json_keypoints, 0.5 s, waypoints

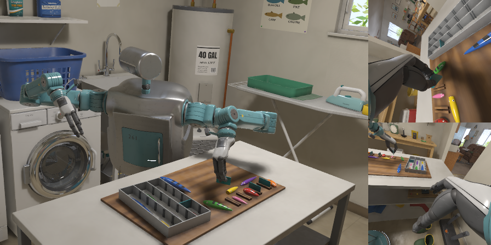R 439 -171 151, -24 41 -88, 87 50 0, 96, tips 15 -12 123, 21 106 124, 4 106 125. L 532 429 89, 8 26 -96, -99 11 -6, 0, tips 15 -41 124, 24 -54 125, 7 -54 125. Base. Camera 1762 556 674, -93 -21 -31, -25 97 7
{"right": {"points": [467.0, -219.9, 257.0, 388.3, -200.1, 151.3, 488.8, -142.2, 151.0], "thumb": [15.0, -12.0, 123.1], "index": [21.2, 105.6, 124.3], "middle": [4.0, 106.3, 125.3]}, "left": {"points": [521.9, 397.9, 204.9, 521.9, 430.0, 88.8, 541.8, 427.7, 89.9], "thumb": [15.2, -41.3, 123.6], "index": [23.8, -53.5, 125.3], "middle": [6.6, -53.8, 124.8]}, "base": [0.0, 0.0, 0.000]}

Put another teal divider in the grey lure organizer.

{"right": {"points": [467.0, -220.1, 257.0, 388.3, -200.2, 151.3, 488.8, -142.3, 151.0]}, "left": {"points": [592.3, 290.6, 204.8, 574.3, 316.1, 88.5, 591.5, 326.2, 89.8], "thumb": [16.2, -52.3, 119.5], "index": [22.6, -48.5, 123.4], "middle": [6.0, -48.0, 122.0]}, "base": [0.0, -0.1, 0.000]}
